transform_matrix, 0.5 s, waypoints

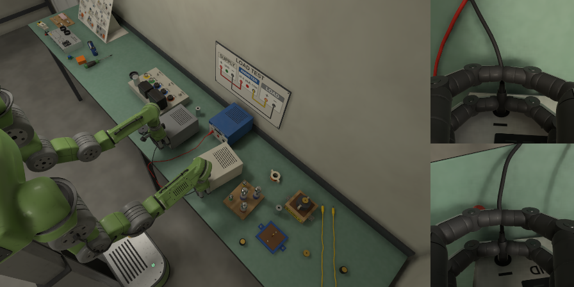R 528 -162 32, 2 13 -99, 16 98 13, 0, tips 19 -5 129, 18 4 129, -18 10 129, -18 -10 129. L 538 164 34, 0 -4 -100, -1 100 -4, 0, tips 18 5 130, 18 -5 131, -18 -11 130, -18 10 130. Base. Camera 210 -618 1245, 38 41 -83, 74 -67 0
right matrix: -0.986 0.164 0.022 0.528 0.165 0.978 0.125 -0.162 -0.001 0.127 -0.992 0.032; gripper: 0.000; thumb: 0.019 -0.005 0.129; index: 0.018 0.004 0.129; middle: -0.018 0.010 0.129; ring: -0.018 -0.010 0.129
left matrix: -1.000 -0.007 -0.003 0.538 -0.007 0.999 -0.043 0.164 0.003 -0.043 -0.999 0.034; gripper: 0.000; thumb: 0.018 0.005 0.130; index: 0.018 -0.005 0.131; middle: -0.018 -0.011 0.130; ring: -0.018 0.010 0.130
base: 0.000 0.000 0.000

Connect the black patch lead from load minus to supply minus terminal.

right matrix: -0.986 0.165 0.019 0.527 0.166 0.978 0.125 -0.163 0.002 0.127 -0.992 0.032; gripper: 0.018; thumb: 0.019 -0.018 0.131; index: 0.018 0.018 0.131; middle: -0.018 0.018 0.131; ring: -0.018 -0.017 0.131
left matrix: -1.000 -0.008 -0.003 0.537 -0.007 0.999 -0.044 0.164 0.004 -0.044 -0.999 0.035; gripper: 0.091; thumb: 0.018 0.056 0.146; index: 0.018 -0.057 0.146; middle: -0.018 -0.053 0.145; ring: -0.018 0.053 0.146
